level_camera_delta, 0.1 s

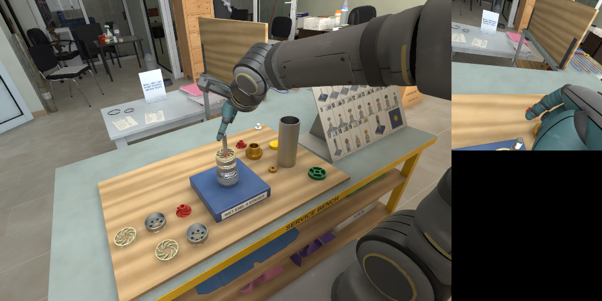R -25 274 507, -41 91 8, 19 0 98, 44, tips 13 1 105, 13 78 106, 5 36 60. Base. Camera 1273, -4 56 83, 100 7 0

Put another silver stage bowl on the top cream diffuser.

R465477476499492500501t500500500i500500500m500500501 B500500500
